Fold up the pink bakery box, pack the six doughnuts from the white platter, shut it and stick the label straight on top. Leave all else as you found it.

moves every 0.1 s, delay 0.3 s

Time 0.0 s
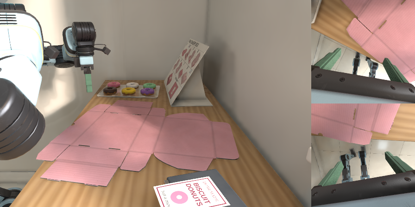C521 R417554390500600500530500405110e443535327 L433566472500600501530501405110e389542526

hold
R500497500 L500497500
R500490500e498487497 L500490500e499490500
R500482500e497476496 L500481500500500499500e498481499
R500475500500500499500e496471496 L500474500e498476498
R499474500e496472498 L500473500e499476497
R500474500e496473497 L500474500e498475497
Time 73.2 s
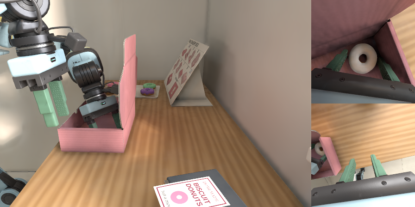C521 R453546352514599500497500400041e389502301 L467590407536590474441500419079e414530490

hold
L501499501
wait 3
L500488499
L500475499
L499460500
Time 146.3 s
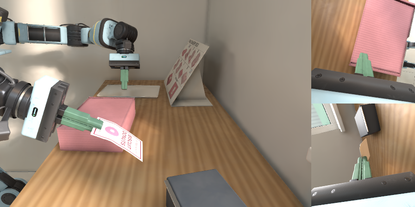C521 R473549352592540505460592499000e371524290 L471563453500590456400500501000e409518523

R480503544499503499500e526547537
R485503545500502498500e523551543
R488504545500502497500e518552549
R491505545500501496500e511551553
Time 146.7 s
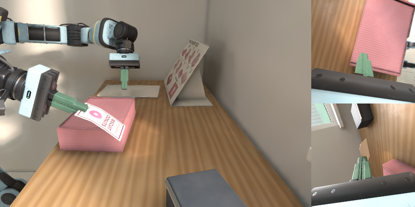C521 R461549370592539498461592502000e381535299 L471563453500590456400500501000e409518523

R492506545500500496500e504549556
R492506545500500496500e498545558
R493505545499500496500e493540558
R493505544499500495500e491532555 L500500500
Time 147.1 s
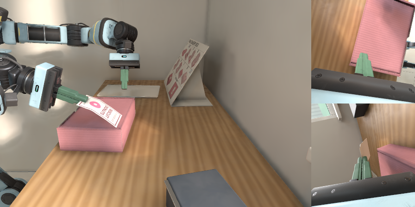C521 R456550390594535496465594502000e388557319 L471562453500590456400500501000e409518523

R492506545500500495500e491524551
R492505545500500496500e496514545
R493504542500500496500e500506537
R494504535500500497500e494507533
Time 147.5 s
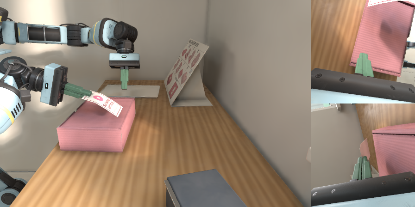C521 R453553409595530496470596501000e386574344 L471563453500590456400500501000e409518523

R496503525500500498500e489509527
R497502512e492506514
R499501503
hold
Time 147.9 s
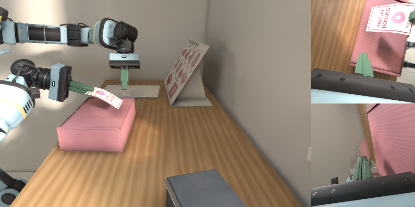C521 R450555426597525495475597501000e385579361 L471562453500590456400500501000e409518523

hold
R498509500 L497501495505500500500
R496517501 L494503491511501500500
R494520500 L493503487514502500500
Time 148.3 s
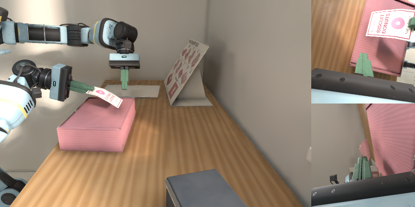C521 R450555427597524495476597501000e383580365 L471563453500590456400500501000e409518523

R494518500500500501500 L493503488515502500500
R494518500500500502500e493504496 L493504489514501500500
R495515500500500502500e495503496 L493504488513501500500
R497510500500500502500e497502498 L494504478511501500500
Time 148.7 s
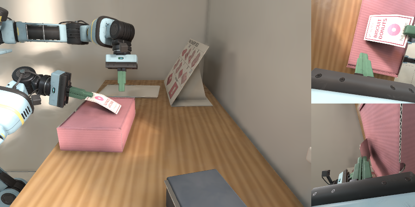C521 R448562428597525496475597501000e379582364 L469564449499596471400500503000e411515518

L496504468510501499500
L496510463509500500500
L496515464508500500500
L497520475506500500500e500504468
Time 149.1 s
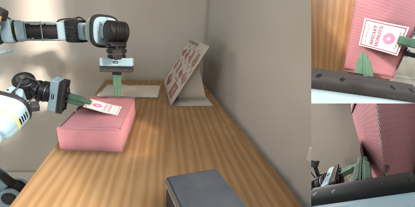C521 R446567428596527495473596501000e377584362 L466565442499599489400500505000e414512507

L499520488
L500513497
hold
hold
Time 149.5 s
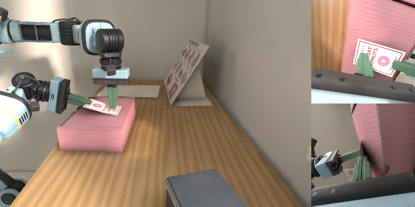C521 R446567428596527496473596501000e377584362 L465572429499600499400499505000e416513489

R500500500501500500518
hold
R500500500 L501502500500500500500
hold
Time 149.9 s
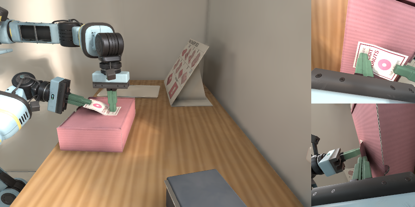C521 R446567428596527495473596501000e377584362 L465574428499600500400499505000e416514488

R495498500
R486496501
R479493498500500500508
R477490493500500501500e481510505
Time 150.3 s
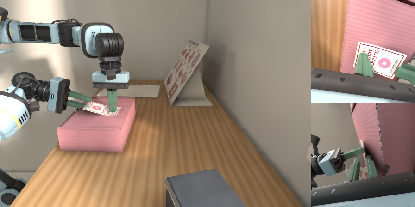C521 R446567428596527495473596502018e377584362 L465574428499600500400499505000e416514488

R479488486500500503516 L499501500
R485488481500500504500 L496501500
R490487477500501504517e491503495 L493502500500500500516
R490487476500501504500e490504497 L491502500
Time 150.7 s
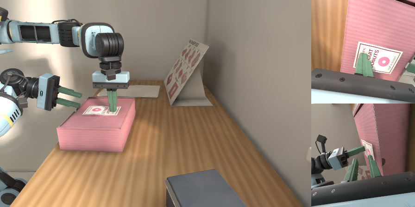C521 R437564426596529496471596502033e372586363 L465574428500600500400500505000e416514488

R490487477500500503514e490504498 L492502501500500499526
R492489479500500503500e491504500 L492502501
R495492485500500503500e492503503 L493502501499500500518
R498496493 L491502501
